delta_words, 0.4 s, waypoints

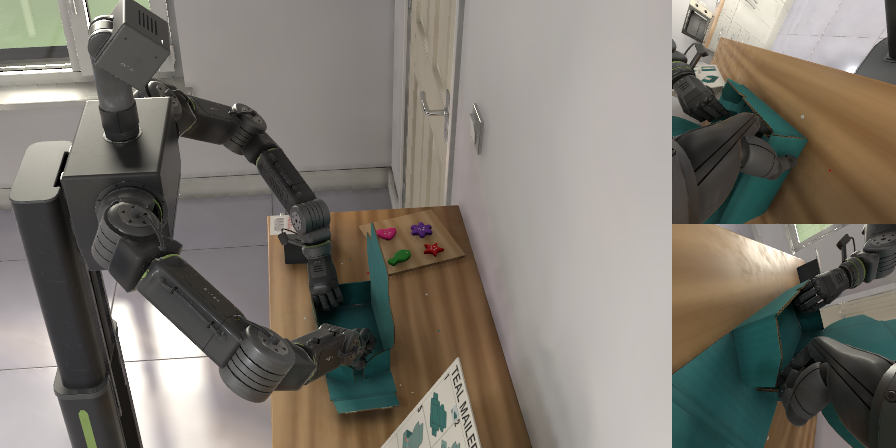R 34 1364 1321, 47 88 6, -14 0 99, 0, tips 16 36 68, 14 41 104, 5 36 63, -8 34 56, -19 32 51. L -48 1376 1531, 26 95 19, 3 -20 98, 3, tips 16 -36 104, 19 -53 105, 4 -51 103, -11 -48 101, -23 -50 92. Base. Camera 1397, -1 60 80, 100 2 0

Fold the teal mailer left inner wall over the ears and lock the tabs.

R left 16 up 49 away 23 cw 5 tipleft 3t501501500i500499500m500500500r500500500l500500499 L left 1 down 1 tipaway 0 close 3t500470482i498522490m500504498r500502499l500500500 B500500500
